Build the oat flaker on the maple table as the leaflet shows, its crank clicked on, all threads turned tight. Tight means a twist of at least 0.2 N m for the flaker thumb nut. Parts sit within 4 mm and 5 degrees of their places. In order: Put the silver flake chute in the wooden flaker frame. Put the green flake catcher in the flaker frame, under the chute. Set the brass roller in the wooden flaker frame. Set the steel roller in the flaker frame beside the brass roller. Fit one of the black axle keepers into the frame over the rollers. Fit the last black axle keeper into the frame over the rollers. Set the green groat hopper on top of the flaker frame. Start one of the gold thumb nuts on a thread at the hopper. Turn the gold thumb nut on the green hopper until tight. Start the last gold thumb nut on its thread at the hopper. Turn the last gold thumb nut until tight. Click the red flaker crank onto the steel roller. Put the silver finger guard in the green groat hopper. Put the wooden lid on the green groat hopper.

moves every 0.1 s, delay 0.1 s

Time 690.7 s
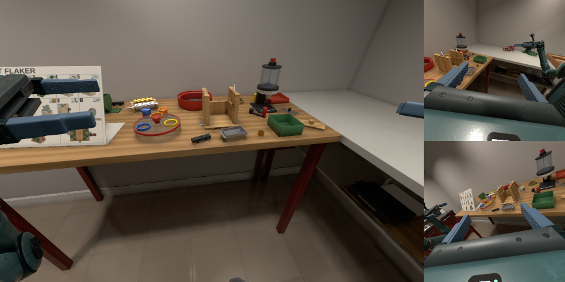C534 R582528315433507574573525563110e619585231 L453521307590507543542512410110e398592279

hold
R500498500 L500498500
R500494500e500494500 L500494500e500494500
R500489500e499489500 L500489500e501489499
R500484500e499484499 L500484500e501484499
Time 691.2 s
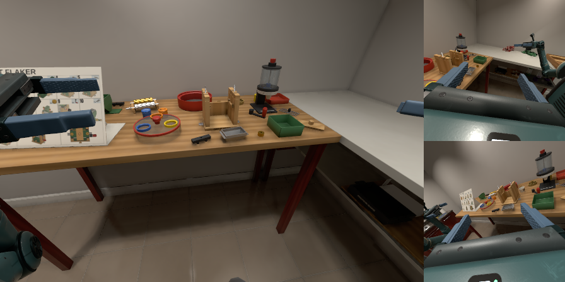C534 R582527315433507574573525563110e619586231 L453521307590507543542512410110e398593279

R500479500e501479500 L500479500e499479501
R500475500e503476501 L500475500e497475503
R500475500e502476501 L500475500e497475502
R500479500e500479500 L500479500e499479500
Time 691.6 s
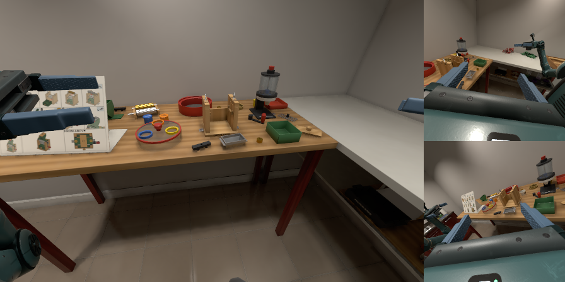C534 R582526315433507574573525564110e620585231 L453520307590507543542512410110e397592280

R500480500e500481500 L500480500e501481500
R500480500e500481500 L500481500e501481500
R500479500e500480500 L500479500e500480500
R500480500e500480500 L500479500e500479500
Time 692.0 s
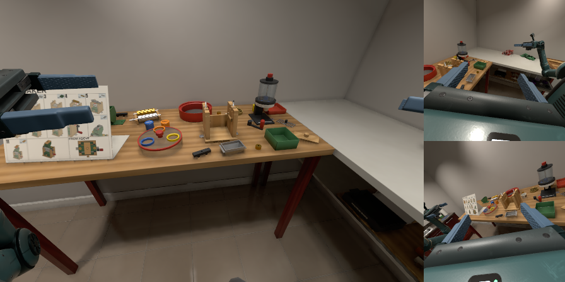C534 R582526315433507574573525563110e620585232 L453519307590507543542512410110e397592280

R500481500e499481499 L500481500e501481499
R500481500e499481499 L500482500e501482499
R500480500e500480500 L500480500e500481500
R500480500e500481500 L500480500e500480500
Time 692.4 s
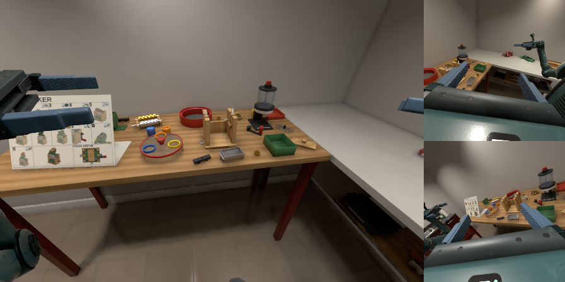C534 R582526315433507574573525563110e620584231 L453520307590507543542512410110e397591280

R500480500e500480500 L500480500e500480500
R500480500e500480500 L500480500e500480500
R500480500e500480500 L500480500e500480500
R500480500e500480500 L500480500e500480500
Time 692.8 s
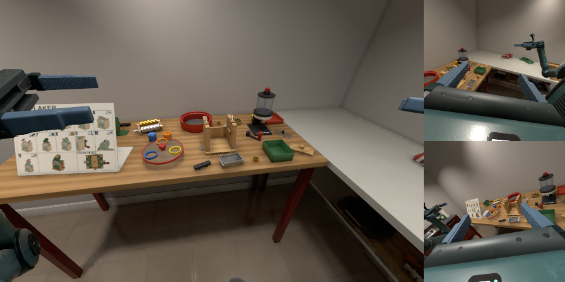C534 R582526315433507574573525563110e620584232 L453520307590507543542512410110e397591280

R500481500e499481500 L500481500e501481499
R500485500e497484498 L500485500e504486497
R500491500e497490498 L500491500e504491497
L500496500
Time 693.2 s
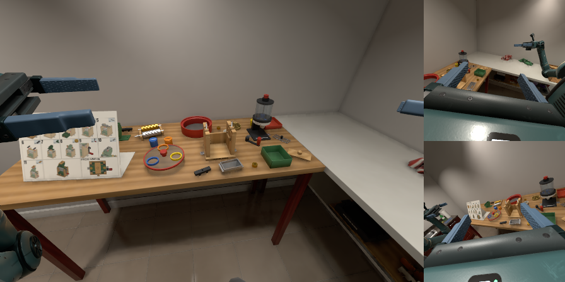C534 R582527315433507574573525563110e619585231 L453521307590507543542512410110e398592279

R500499500
hold
hold
hold
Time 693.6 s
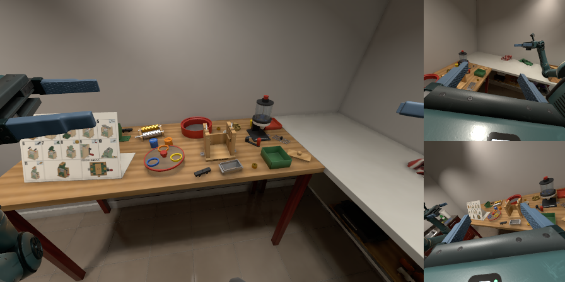C534 R582528315433507574573525563110e619585231 L453521307590507543542512410110e398592279

B502499501
B509495506
B519490512
B530485518
B539481524
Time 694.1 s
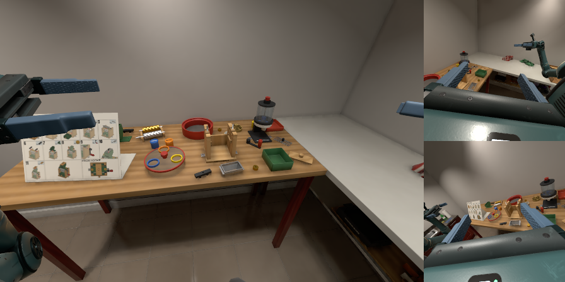C534 R582527315433507574573525564110e620585234 L453521307590507543542512410110e399592281

B547477529
B553474533
B556473535
B556473535
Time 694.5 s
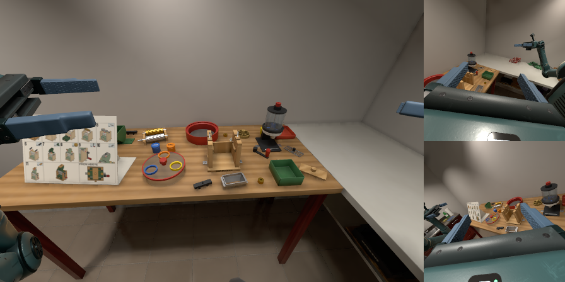C534 R582527315433507574573525563110e619585231 L453521307590507543542512410110e398592279

B555474534
B553474533
B548477530
B541480526
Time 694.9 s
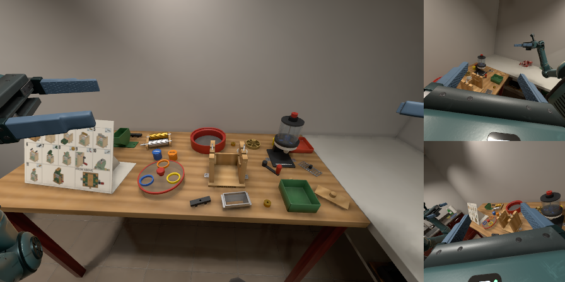C534 R582528315433507574573525564110e621585235 L453521307590507543542512410110e399592281

B533484521
B523488515
B513493508
hold
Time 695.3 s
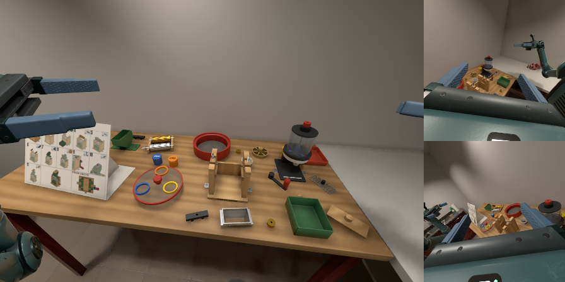C534 R582528315433507574573525564110e620585232 L453521307590507543542512410110e398592279

hold
hold
hold
hold
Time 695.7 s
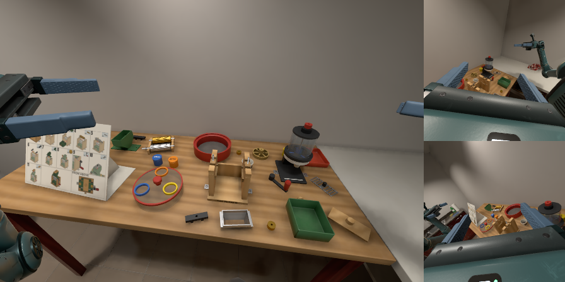C534 R582527315433507574573525564110e619585231 L453521307590507543542512410110e398592280

hold
hold
R492508501499498497472
R482518502498495493500
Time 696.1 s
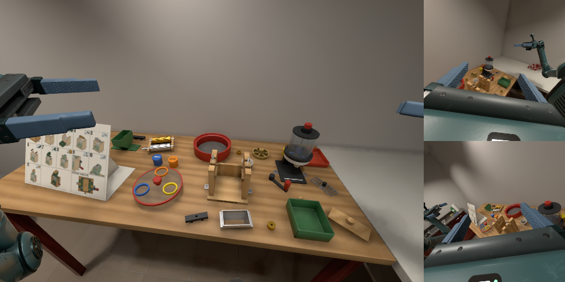C534 R582528315433507574573525564110e619585231 L453521307590507543542512410110e398592279

R473528503497493489500
R468535504496491486500
R465540504496490484500
R465542504496489483500
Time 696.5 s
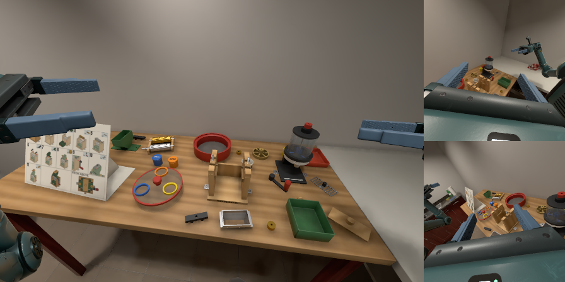C534 R569541317428523565569515571082e620584232 L453521307590507543542512410110e398592279

R466543503495489482500
R467544503495489483500
R467544502495488483500e495499523
R469543502495488482500e491501528
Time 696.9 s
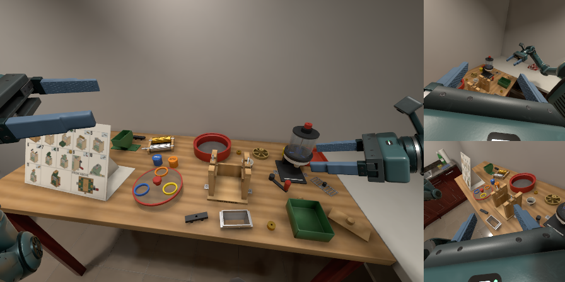C534 R554561318427547550558503582082e621581237 L453521307590507543542512410110e398592279

R469544503495488482500e488502531
R470543503495489482500e485503532
R472543502495489482500
R474542503494488481500
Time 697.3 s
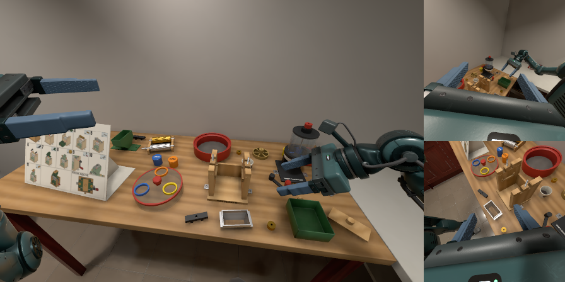C534 R540580320436569533542496591082e615582250 L453521307590507543542512410110e398592279

R476541503494488481500
R477540503495488482500
R478539504495487482500
R479538504495488481500
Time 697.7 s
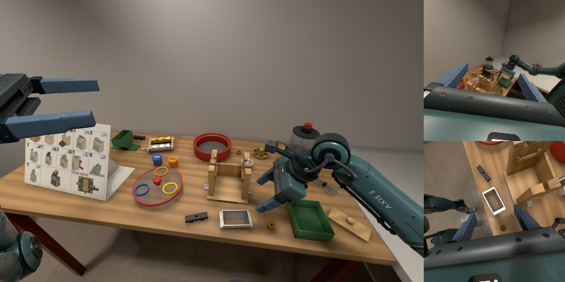C534 R529598321454587516522494597082e605583265 L453521307590507543542512410110e398592279

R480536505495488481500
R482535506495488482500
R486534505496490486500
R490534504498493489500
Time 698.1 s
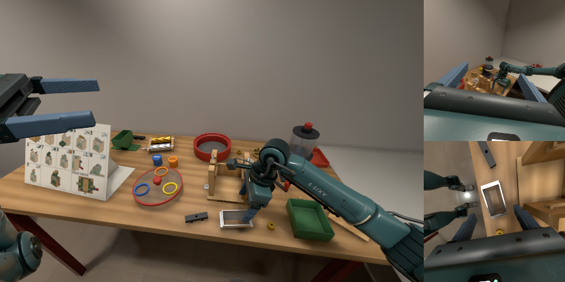C534 R521614324479598502503499600082e591582278 L453521307590507543542512410110e398592279

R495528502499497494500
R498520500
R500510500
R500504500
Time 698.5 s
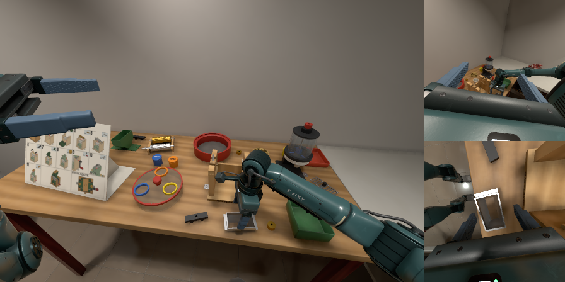C534 R518625325486599499498500600082e585584280 L453521307590507543542512410110e398592279

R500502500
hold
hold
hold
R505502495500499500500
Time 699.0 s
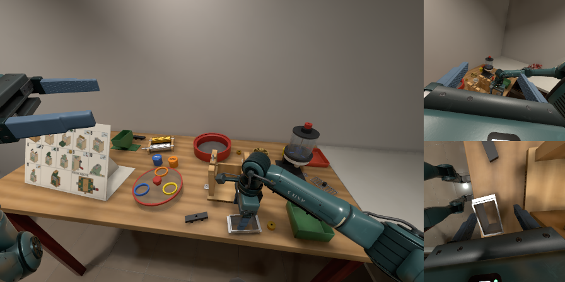C534 R518626325486599500499500600082e585585280 L453521307590507543542512410110e398592279

R510506490
R511510489500499500500
R508512491501499501500e508508489
R504513495e503508491
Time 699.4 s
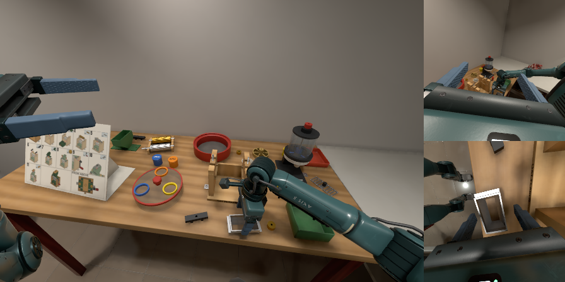C534 R521628322486599500498500600082e589586277 L453521307590507543542512410110e398592279

R500512499500499500500
R500508500
hold
hold
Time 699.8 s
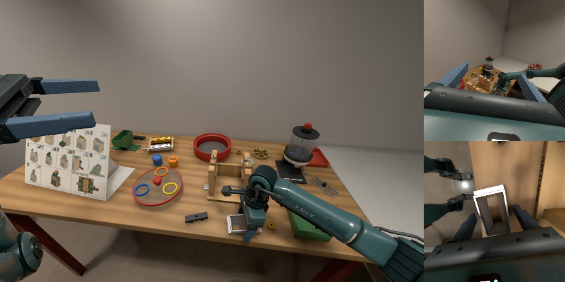C534 R523633320486599500496499600082e590588274 L453521307590507543542512410110e398592279

R500499500500500500460
R500499500500500500460
R500500500500500500460
R500500500500500500460
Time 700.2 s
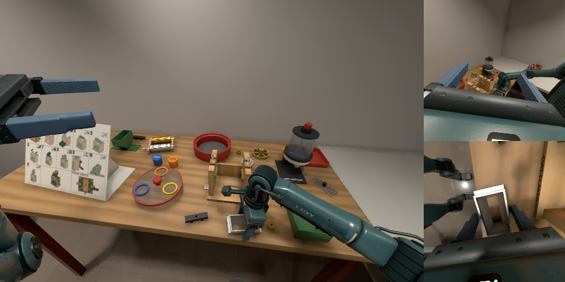C534 R523633320486599500496499600072e590588274 L453521307590507543542512410110e398592279

R500500500500500500460
R500500500500500500460
R500500500500500500490
R500500500500500500490
R500500500500500500490
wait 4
R500490500
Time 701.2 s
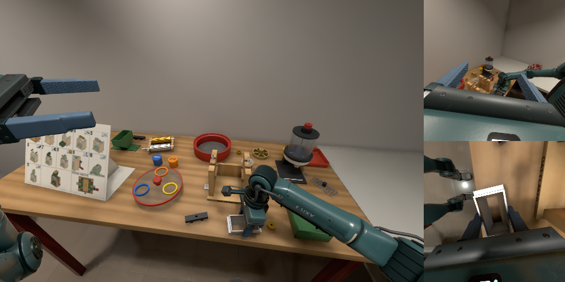C534 R523634320486599500496499600055e590588274 L453521307590507543542512410110e398592279

R500477500
R500466501
R497459501500501501500
R489453502501502504500
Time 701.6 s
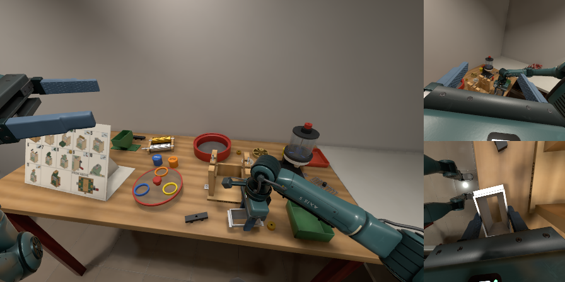C534 R523625320486599500496499600055e590585276 L453521307590507543542512410110e398592279

R480451503502502507500e496480516
R474450504502502509500e494478517
R472450505502503510500
R473451507502503510500
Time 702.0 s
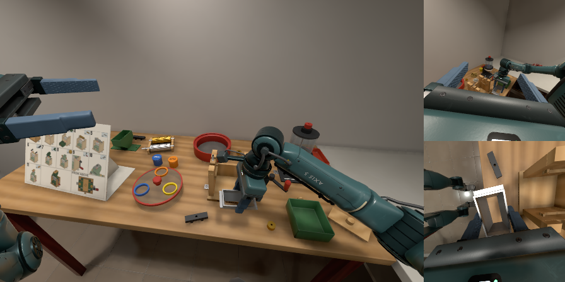C534 R514601321475597504500496600055e588577283 L453521307590507543542512410110e398592279

R475452510502503509500e489474517
R481458522501504505500e488468518
R490467536500505502500
R502485545499504497500
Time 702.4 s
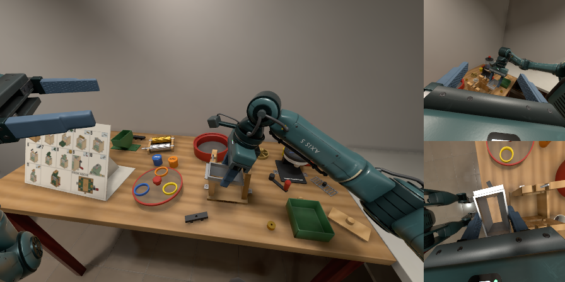C534 R504581329466594507506495600055e582566291 L453521307590507543542512410110e398592279

R513501549498503492500
R519510551497503490500
R520514549497503490500
R519518542498503490500
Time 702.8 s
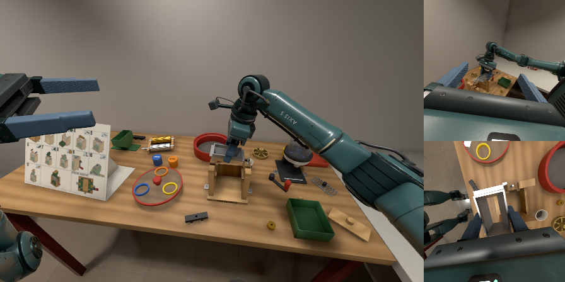C534 R509581351477597504511499599055e572555296 L453521307590507543542512410110e398592279

R515520532499502492500
R510520518500501495500
R505519506500500498500
R502514501
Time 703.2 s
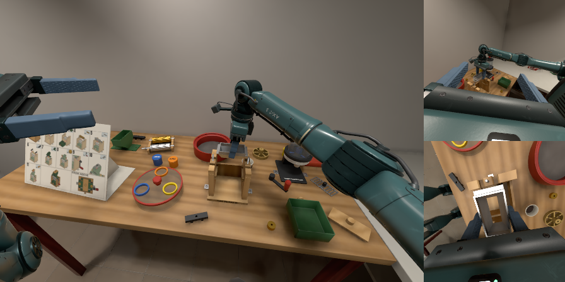C534 R514589362486599502513500599055e562550299 L453521307590507543542512410110e398592279

R501507500
hold
hold
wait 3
R497506499
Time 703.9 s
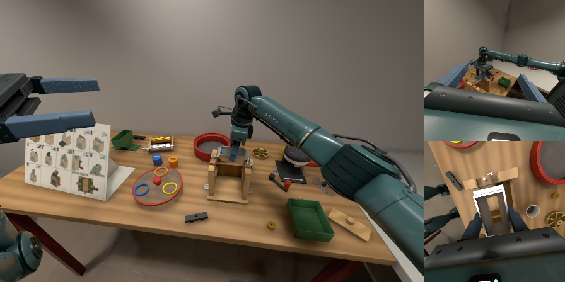C534 R515592362486599502513500599055e562551298 L453521307590507543542512410110e398592279

R495512498501499499500
R496515498
R499515499
R501514500
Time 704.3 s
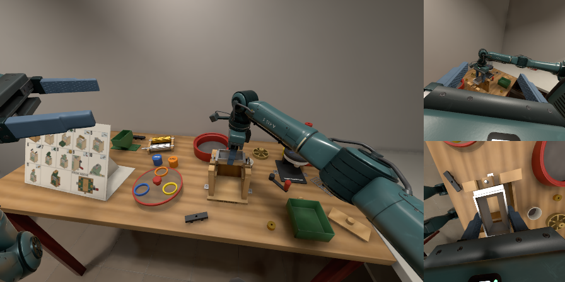C534 R513596362487599503512499599055e562554298 L453521307590507543542512410110e398592279

R500512500
R500510500
R500508500
hold
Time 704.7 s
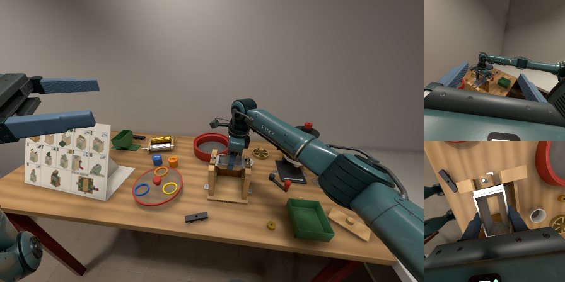C534 R513602361487599503512499599055e562557298 L453521307590507543542512410110e398592279

R500501500
hold
hold
R500509500
R500518500
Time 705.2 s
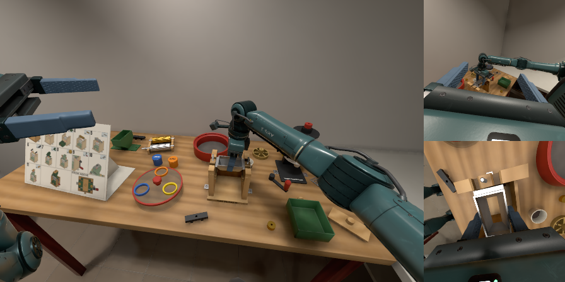C534 R513603362487599503512499599055e562557298 L453521307590507543542512410110e398592279

R500522500
R500522501
R500518500
R500511500
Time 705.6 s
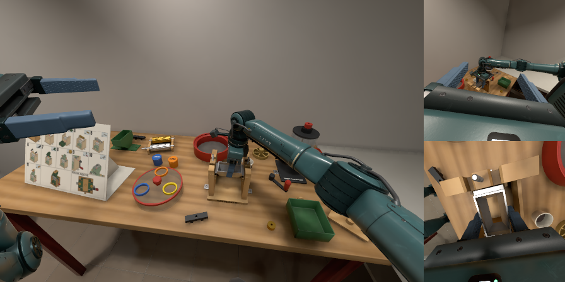C534 R513612362487599502512499599055e561561297 L453521307590507543542512410110e398592279

R501505500
hold
hold
R501503500500500500515
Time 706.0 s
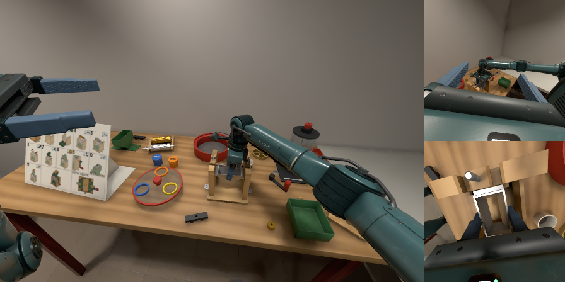C534 R513615362487599502512499599055e561562297 L453521307590507543542512410110e398592279

hold
hold
hold
R499498500
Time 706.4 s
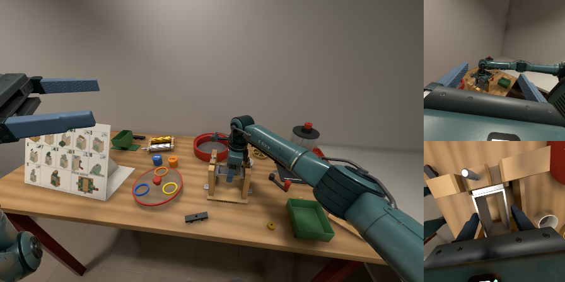C534 R513615362487599502512499599070e561562297 L453521307590507543542512410110e398592279

R499489500
R500479500
R501471500
R500467500
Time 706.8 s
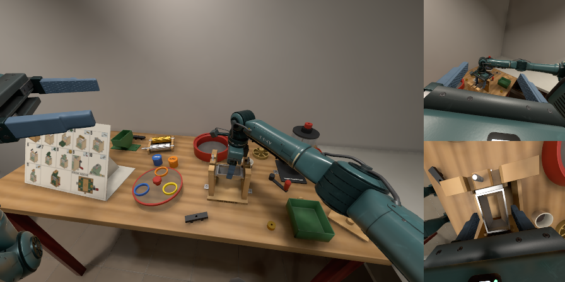C534 R513609362487599503512499599070e561560297 L453521307590507543542512410110e398592279

R499465500e498486503
R500462499500499500476
R503460494503494502500
R508461487505487505500
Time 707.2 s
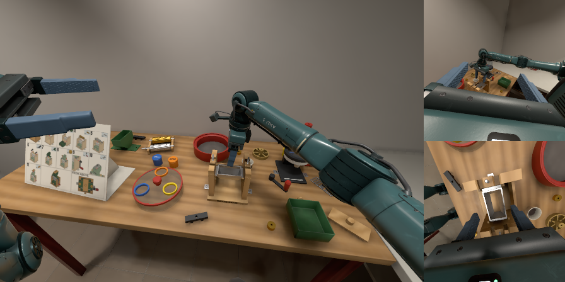C534 R513593361486599503510498599065e562554298 L453521307590507543542512410110e398592279

R513472477508480507500
R516482470511474509500
R520489466510470509500
R525492465509468508500
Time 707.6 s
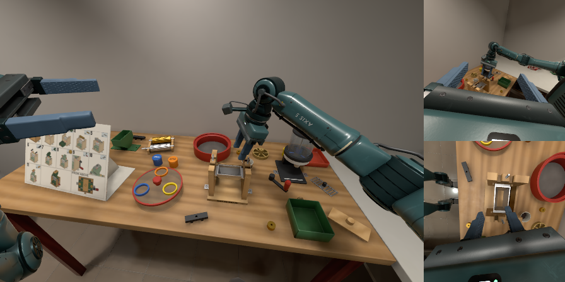C534 R518582352475596510483486598046e580555294 L453521307590507543542512410110e398592279

R533502470507467505500
R540513477504466502500
R544523487500470499500
R545529494498475495500
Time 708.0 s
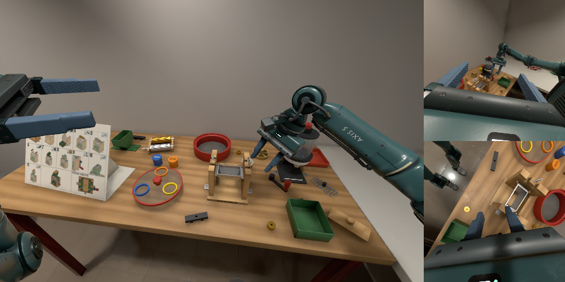C534 R533582339464593505440473576046e598561284 L453521307590507543542512410110e398592279

R545531499497478493500
R547531503497479492500
R547531505497480492500
R547531506498480492500e503493500
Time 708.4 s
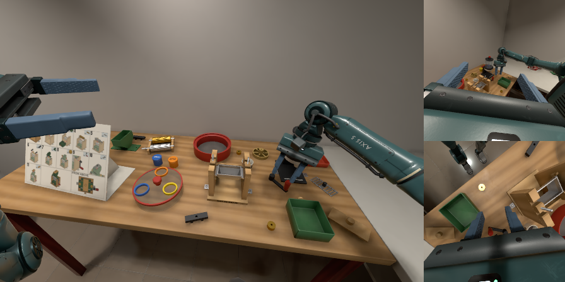C534 R553595338474596491416482551046e603562280 L453521307590507543542512410110e398592279

R547529507498480492500
R546529507498481492500
R538531506498484493500
R527531505499488495500
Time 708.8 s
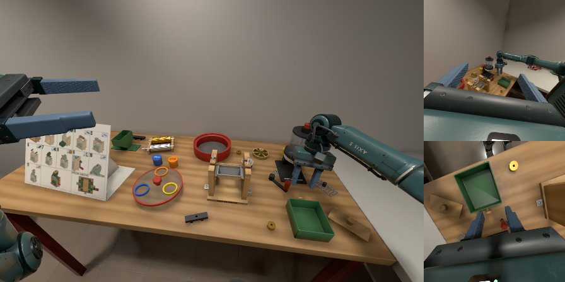C534 R574609341490598481403495523046e603560280 L453521307590507543542512410110e398592279

R514526502500493497500
R505520501
R500512500
R499505500
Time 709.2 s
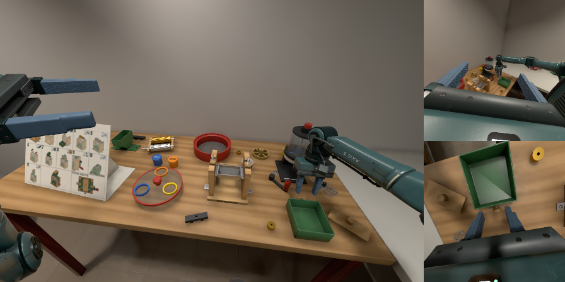C534 R582621343497598479401500512046e601563281 L453521307590507543542512410110e398592279

hold
hold
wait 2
R499508501500500499500
R498516501500500498500
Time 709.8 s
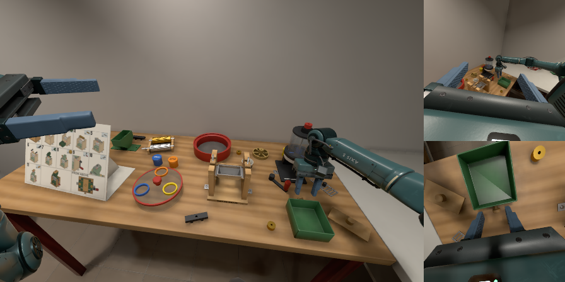C534 R581622343497598479401500512046e601563281 L453521307590507543542512410110e398592279

R498518500
R499518500500501499500
R500517500
R500517499
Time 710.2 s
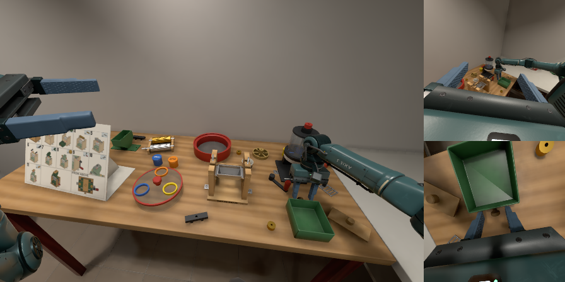C534 R581629343499598479401502513046e598566281 L453521307590507543542512410110e398592279

R500516499
R500513499
R500507500
R500502500
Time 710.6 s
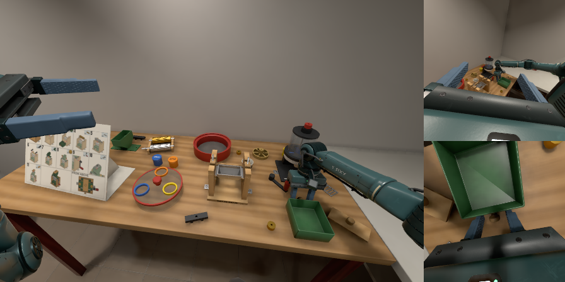C534 R581636343499598479401502513046e597569281 L453521307590507543542512410110e398592279

hold
hold
R500500500500500500460
R500500500500500500460
R500500500500500500460
